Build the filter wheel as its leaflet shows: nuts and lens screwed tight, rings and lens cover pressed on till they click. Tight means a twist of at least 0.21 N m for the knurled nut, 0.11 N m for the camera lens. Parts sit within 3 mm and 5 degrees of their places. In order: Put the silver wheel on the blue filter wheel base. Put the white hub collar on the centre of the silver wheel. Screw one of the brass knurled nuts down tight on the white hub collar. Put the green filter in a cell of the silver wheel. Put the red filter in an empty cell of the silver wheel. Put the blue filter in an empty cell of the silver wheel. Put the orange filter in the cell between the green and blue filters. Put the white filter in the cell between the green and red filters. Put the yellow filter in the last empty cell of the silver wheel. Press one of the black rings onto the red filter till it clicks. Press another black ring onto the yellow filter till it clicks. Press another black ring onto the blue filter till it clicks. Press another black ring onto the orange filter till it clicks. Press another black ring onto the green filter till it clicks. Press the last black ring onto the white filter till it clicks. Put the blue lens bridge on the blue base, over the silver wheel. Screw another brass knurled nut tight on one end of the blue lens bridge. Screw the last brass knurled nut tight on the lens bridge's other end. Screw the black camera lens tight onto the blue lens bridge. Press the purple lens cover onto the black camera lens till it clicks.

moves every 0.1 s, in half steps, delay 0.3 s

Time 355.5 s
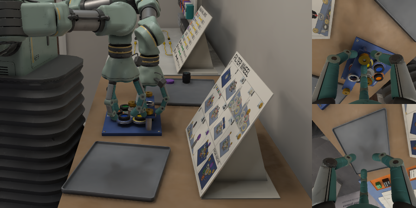C519 R478602530500600500554500416046t500469646i527516647m473515646e419537492 L496622586500600501443500418040t500527646i523486646m475483647e486542653

L512462556500482500500
L522470585499472498500m501503500
L529482610500464500500
L533488626500460500500
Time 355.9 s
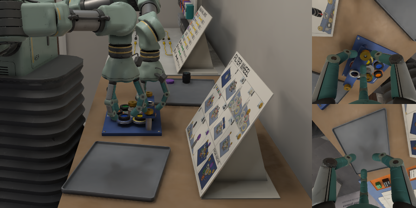C519 R478603530500600500554501416046t500469646i527516647m473515646e419537492 L496617588500600501446500416040t500527646i523486646m475484647e486538657

L536490634500456500500
L535492636500456500500
L535494636500456500500
L536496638500456500500
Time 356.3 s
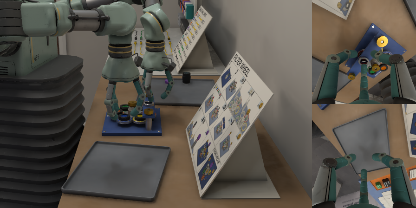C519 R478602530500600500554500416046t500469646i527516647m473515646e419537492 L502614606500600500463500407039t500527646i523486646m476486647e487535675

L536498638500456500500
L535500639500454500500
L535500639500454500500
L536500638500456500500
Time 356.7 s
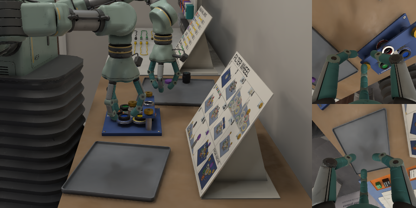C519 R478602530500600500554501416046t500469646i527516647m473515646e419537492 L509614631500600500491500400038t500527646i523486646m476487647e485535695

L536500638500456500500
L535502636500456500500
L535504636500456500500
L535504636500456500500
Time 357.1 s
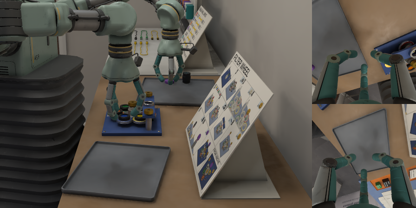C519 R478602530500600500554500416046t500469646i527516647m473515646e419537492 L516614653500600499517499401038t500527646i523486646m476487647e480537712

L535504636503456501500
L535504636502456499500
L535506636502456499500
L535506636500454500500
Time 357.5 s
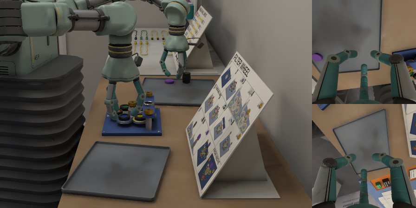C519 R478602530500600500554500416046t500469646i527516647m473515646e419537492 L523615676500600499541499409038t500527646i523486646m476487647e474540725

L535508636500454500500
L535510634500456500500
L531512623502460499500
L528514607502464499500
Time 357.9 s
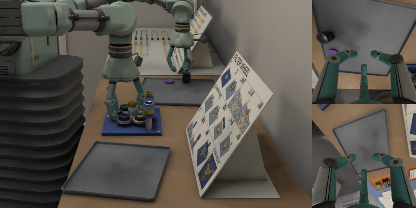C519 R478602530500600500554500416046t500469646i527516647m473515646e419537492 L529616695500600499561499421038t500527646i523486646m476487647e469543733

L521514583502472499500
L514514560502478499500
L508510534
hold
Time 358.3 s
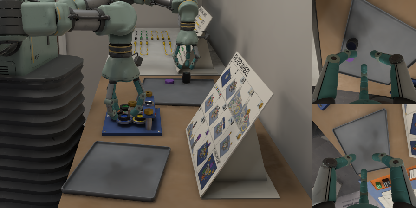C519 R478602530500600500554500416046t500469646i527516647m473515646e419537492 L535619717500600499579500438038t500527646i523486646m476487647e467547736

hold
L497496499
hold
hold
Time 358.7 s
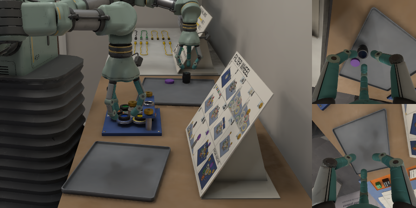C519 R478602530500600500554500416046t500469646i527516647m473515646e419537492 L536621721500600500582500443038t500527646i523486646m476487647e468548736

hold
hold
L496496497
hold
hold
L496496497
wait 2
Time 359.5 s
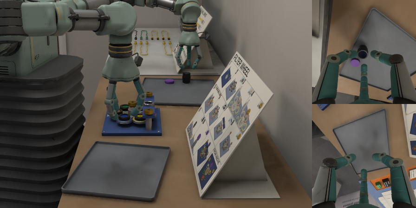C519 R478602530500600500554500416046t500469646i527516647m473515646e419537492 L536621721500600500582500443038t500527646i523486646m476487647e468548736

hold
L489518501t500505500i504498500m497498500
L484538503
L484552503
L490548503t500501500
L496538500
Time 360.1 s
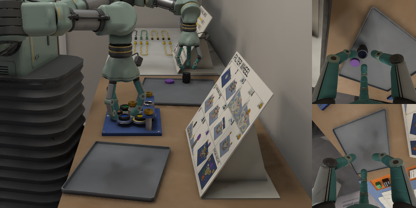C519 R478602530500600500554500416046t500469646i527516647m473515646e419537492 L535623721500600500582500443044t500530646i526485646m474485647e467549737

L497530499
L497522499
L497514499
L497506499
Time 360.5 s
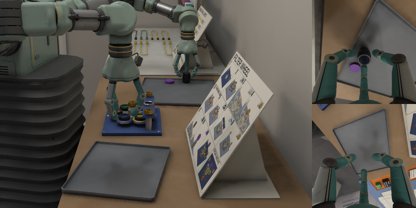C519 R478602530500600500554500416046t500469646i527516647m473515646e419537492 L534631722500600500582500443047t500532646i527484646m473485647e467553738

hold
hold
L497498499
hold
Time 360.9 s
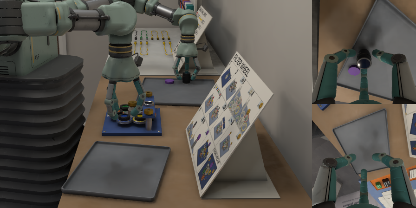C519 R478602530500600500554500416046t500469646i527516647m473515646e419537492 L534633722500600500582500443047t500532646i527484646m473485647e468554738

hold
Lt500495500i496502500m505503500
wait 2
Lt500496500i496502500m505503499
Lt500496500i496502500m505503500
Lt500496500i496502500m502501500
